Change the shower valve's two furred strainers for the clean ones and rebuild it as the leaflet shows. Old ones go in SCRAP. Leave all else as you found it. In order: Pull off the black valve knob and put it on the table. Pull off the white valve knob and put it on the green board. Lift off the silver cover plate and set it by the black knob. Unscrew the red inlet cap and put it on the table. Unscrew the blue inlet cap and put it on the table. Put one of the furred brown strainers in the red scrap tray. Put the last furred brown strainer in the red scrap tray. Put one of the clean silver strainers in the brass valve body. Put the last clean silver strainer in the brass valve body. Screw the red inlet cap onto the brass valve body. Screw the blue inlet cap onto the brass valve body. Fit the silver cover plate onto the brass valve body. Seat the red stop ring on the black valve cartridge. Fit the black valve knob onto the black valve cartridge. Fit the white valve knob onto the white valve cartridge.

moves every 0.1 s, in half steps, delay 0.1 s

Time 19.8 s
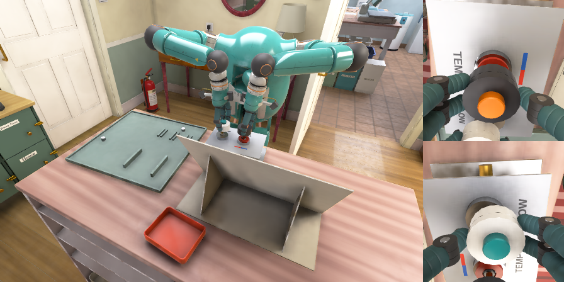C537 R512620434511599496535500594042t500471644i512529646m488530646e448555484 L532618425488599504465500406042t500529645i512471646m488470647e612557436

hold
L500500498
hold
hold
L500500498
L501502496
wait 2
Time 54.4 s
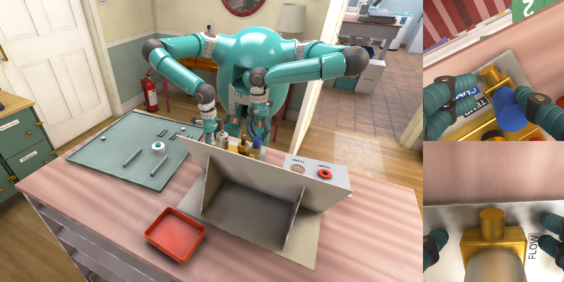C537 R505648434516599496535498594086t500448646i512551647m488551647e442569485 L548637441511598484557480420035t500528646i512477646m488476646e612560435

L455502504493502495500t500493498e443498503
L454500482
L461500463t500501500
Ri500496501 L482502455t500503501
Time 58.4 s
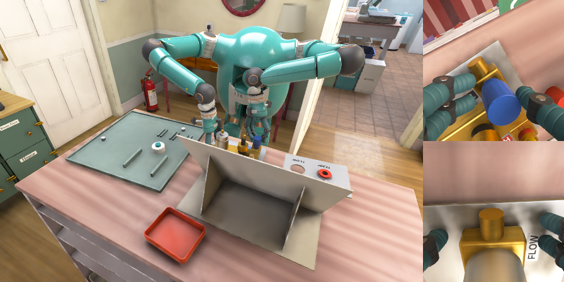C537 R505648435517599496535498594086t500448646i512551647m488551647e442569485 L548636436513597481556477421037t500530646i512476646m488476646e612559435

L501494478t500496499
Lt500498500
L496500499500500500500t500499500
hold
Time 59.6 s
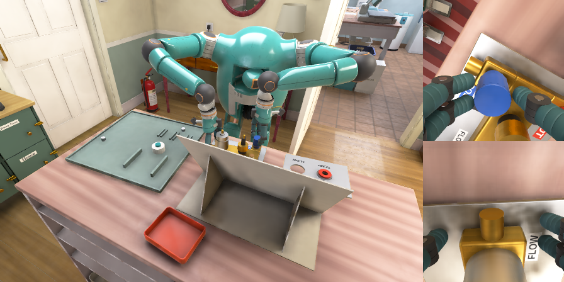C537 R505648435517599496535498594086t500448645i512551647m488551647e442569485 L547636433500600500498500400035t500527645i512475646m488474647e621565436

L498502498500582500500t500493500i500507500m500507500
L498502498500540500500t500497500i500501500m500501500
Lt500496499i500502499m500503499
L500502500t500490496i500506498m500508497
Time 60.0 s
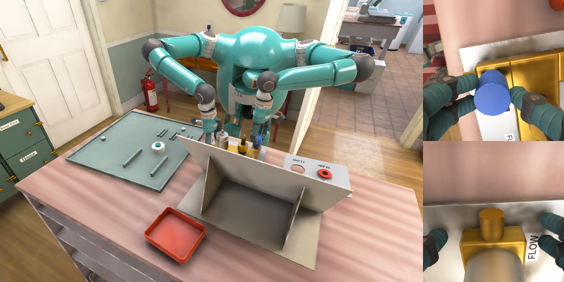C537 R505648434517599496535498594086t500448645i512551647m488551647e443569485 L547636432500600500443500418027t500523645i512479646m488478647e621566435

Ri500496501 Lt500486495i500510497m500511497
Lm500510497
L500500500500482500500t500485495i500510498m500512497
L500500498500452500500t500487495i500508498m500510497
Ri500496502 L502498498500424500500t500485495i500509498m500511497e502490500
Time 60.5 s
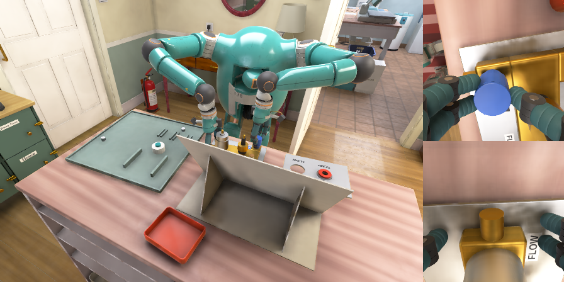C537 R505648435516599496535498594086t500448645i512551646m488551647e442569485 L547636433500600500447500415024t500522645i512481645m488480646e621566435

L502496498500400500500t500487496i500507498m500509498
L502496498500386500500t500489497i500506499m500508498
L502494498500382502500t500487496i500507498m500509497
L502496498500382502500t500486495i500509497m500511496e501484504
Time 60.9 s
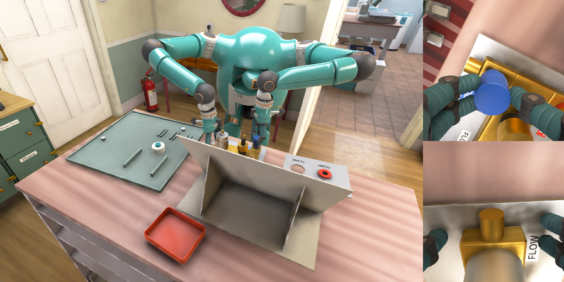C537 R505648434517599496535498594086t500448645i512551646m488551647e442569485 L547636433500600500515500401025t500522645i512480646m488479646e621564435

L502496498502382500500t500485494i500510496m500512496
L502494500502390500500
L502500500500408500500
L500500498500438500500
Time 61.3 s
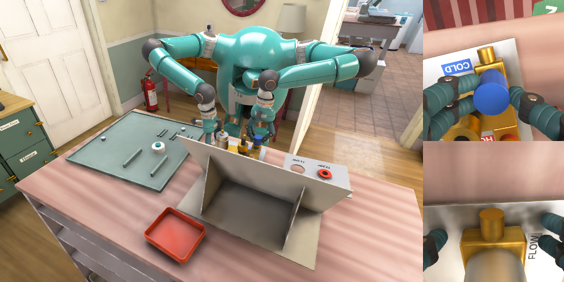C537 R505648434517599496535498594087t500447645i512551646m488551647e442569485 L548635433500600500585500447024t500521645i512480646m488479646e621562436

L498500498500472500500
Lt500489496i500508498m500511497
Lt500491497i500507498m500509497
hold
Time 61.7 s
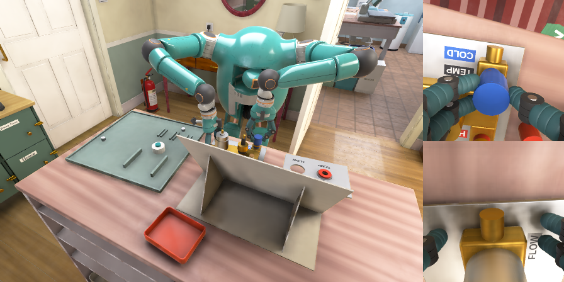C537 R505648434517599496535498594087t500447645i512551646m488551647e442569485 L548635433500600500596500473024t500521645i512480646m488479646e621561436

L500492498
Rt500501500 L500474498
L503460496500504500500
L505456495502514500500
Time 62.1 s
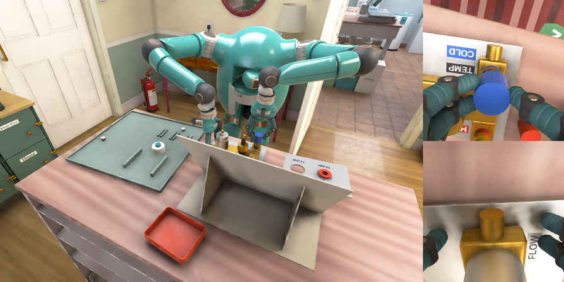C537 R505648434517599496535498594087t500447645i512552646m488551647e442569485 L548630433500600500596500471025t500521645i512480646m488479646e622559437

L511464489502532500500
L520478485500556500500e519490507
L527492481500574498500
Ri500495503 L529504480500582498500t500490496
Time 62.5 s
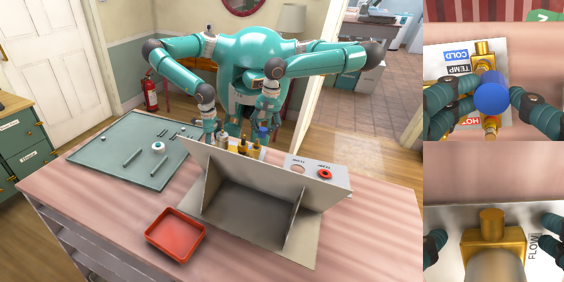C537 R505648434517599496535498594087t500447645i512551646m488551647e442569485 L552624430500600500578500437025t500521645i512480646m488479646e626557438

Rt500501501 L529516478500582500500t500488496i500508498m500510497
L529526478500584500500t500486495i500510497m500512496
Ri500495502 L529538478498584500500
L529550478498582500500
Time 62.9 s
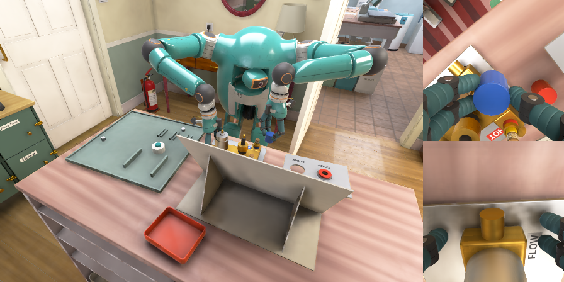C537 R505648434517599496535498594086t500448646i512551647m488551647e442569485 L558628426500600500534500406024t500521645i512480646m488479646e630560438

L527556479500576500500e518524502
Rt500501500 L523554481500566500500
L516548486500548498500
L509542493500526498500
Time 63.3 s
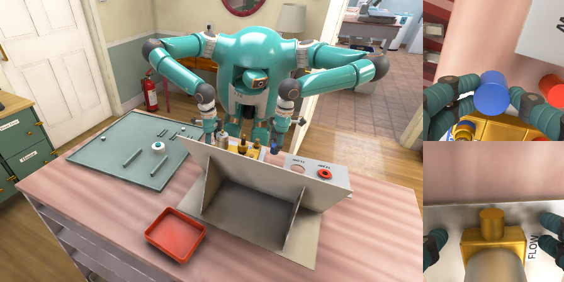C537 R505648434517599496535498594086t500448646i512551647m488551647e442568485 L563639422500600500481500402024t500521645i512480646m488479646e635566439

Rt500501499 L503536496498512500500t500491497i500506498m500508498
Ri500495501 L500532498
L500524498t500495498i500503499m500504499
Ri500496501 L500512498502500500500t500499500i500501500m500501500
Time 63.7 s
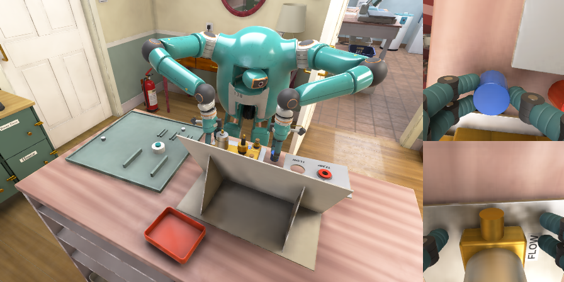C537 R505648434517599496535497594086t500448645i512551647m488551647e443569485 L564647422501600500473500404025t500521645i512480646m488479646e635571438

Lt500501500i500499500m500499500
Lt500502500i500497500m500497500
Lt500503500i500496500m500496500
Rt500500501 Lt500503500
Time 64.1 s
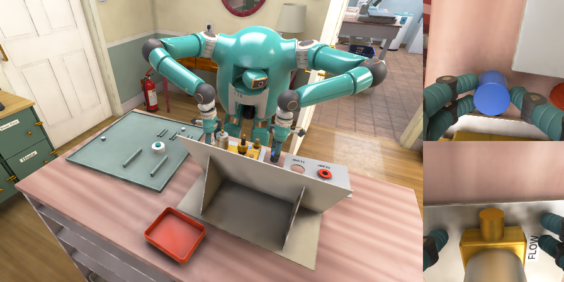C537 R505648434517599496535498594086t500448645i512551646m488551647e443569485 L564647422500600500473500404029t500523645i512478646m488477647e635571438

Li500497500
L498500498t500502500
Lm500499500
Li500499500
Rt500499500 Lt500501500
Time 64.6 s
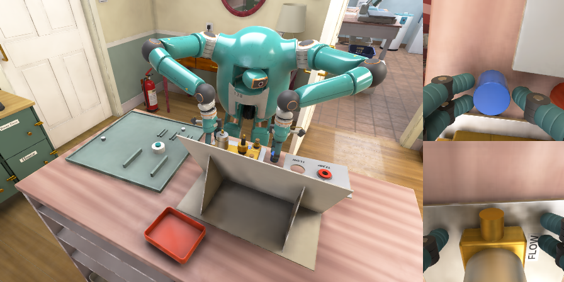C537 R505648435516599496535498594086t500448646i512551646m488551647e442569485 L564647422500600500473500404036t500527645i512474646m488474647e634571438

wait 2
R496504501 L500484498
R492486503 L500466498
R485460504 L500452500
R485438508496504499500t500504500i500497500m500496500 L500444500
